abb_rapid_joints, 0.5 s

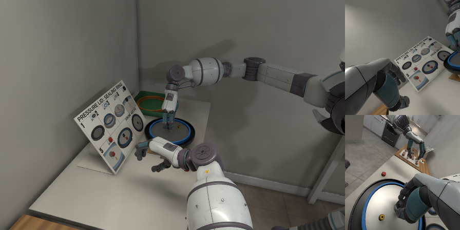R joints 109 51 -84 88 116 -68 -61, 752 -215 115, 0 0 -100, 0 100 0, 24, tips 22 35 153, 33 79 154, 9 78 155. L joints 86 56 -69 130 9 -65 70, 723 127 167, 54 -7 -84, -82 17 -55, 44, tips 21 -26 153, 33 -90 155, 9 -91 154. Torso joints 441. Camera 485 671 730, 24 -82 -52, -95 -30 5
T_ROB_R: MoveAbsJ [108.6,51.3,-84.5,87.7,116.5,-68.0,-60.6], vmax, fine, tool0;
T_ROB_R: g_MoveTo 23.5;
T_ROB_R: Set_thumb [21.7,34.7,153.1];
T_ROB_R: Set_index [33.5,78.8,154.5];
T_ROB_R: Set_middle [9.2,78.5,154.7];
T_ROB_L: MoveAbsJ [85.5,55.5,-68.9,130.3,8.9,-65.3,70.1], vmax, fine, tool0;
T_ROB_L: g_MoveTo 44.4;
T_ROB_L: Set_thumb [21.4,-25.6,153.0];
T_ROB_L: Set_index [33.4,-90.3,154.7];
T_ROB_L: Set_middle [9.3,-90.5,154.3];
Set_torso [441.4];

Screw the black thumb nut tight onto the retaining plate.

T_ROB_R: MoveAbsJ [108.1,52.2,-84.5,89.0,115.1,-65.4,-57.3], vmax, fine, tool0;
T_ROB_R: g_MoveTo 8.5;
T_ROB_R: Set_thumb [23.6,57.5,146.0];
T_ROB_R: Set_index [32.2,68.5,151.2];
T_ROB_R: Set_middle [8.0,66.8,150.4];
T_ROB_L: Set_thumb [21.4,-25.6,152.9];
T_ROB_L: Set_index [33.3,-90.3,154.7];
